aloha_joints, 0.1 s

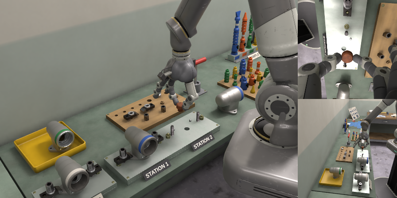R joints 3 13 -26 131 -2 43 -23, 405 -176 968, 1 0 -100, 92 -40 1, 25, tips 0 -26 176, 30 103 173, 0 23 177, -30 102 173. Torso joints 777. Camera 28 748 1567, 42 -76 -50, -89 -46 -5
[0.051, 0.223, -0.450, 2.291, -0.033, 0.752, -0.400, 0.17, 0.000, -0.026, 0.176, 0.030, 0.103, 0.173, 0.000, 0.023, 0.177, -0.030, 0.102, 0.173, 0.777]

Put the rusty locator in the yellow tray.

[-0.029, 0.245, -0.420, 2.215, -0.062, 0.821, -0.296, 0.07, 0.000, -0.017, 0.173, 0.030, 0.099, 0.175, 0.000, 0.011, 0.173, -0.030, 0.098, 0.176, 0.777]
